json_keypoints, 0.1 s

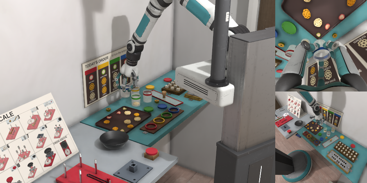R 654 167 141, 23 10 -97, 92 31 24, 51, tips 0 -20 147, 21 -7 148, 20 29 148, -26 37 148, -31 -10 148. Base. Camera -1065 1154 971, 78 -48 -40, -53 -85 -1
{"arm": {"points": [626.7, 155.8, 257.3, 621.2, 156.2, 132.2, 686.4, 178.3, 149.6], "thumb": [0.0, -20.1, 147.1], "index": [21.3, -6.7, 148.1], "middle": [20.3, 29.1, 147.8], "ring": [-26.0, 36.6, 147.5], "little": [-30.8, -9.9, 147.7]}, "base": [0.0, 0.0, 0.000]}

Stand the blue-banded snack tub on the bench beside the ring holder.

{"arm": {"points": [578.3, 171.2, 257.3, 579.0, 174.0, 134.1, 630.6, 191.5, 147.5], "thumb": [0.0, -11.9, 143.1], "index": [20.0, -6.3, 147.8], "middle": [17.3, 23.4, 145.9], "ring": [-22.8, 30.4, 146.3], "little": [-28.1, -9.3, 147.0]}}
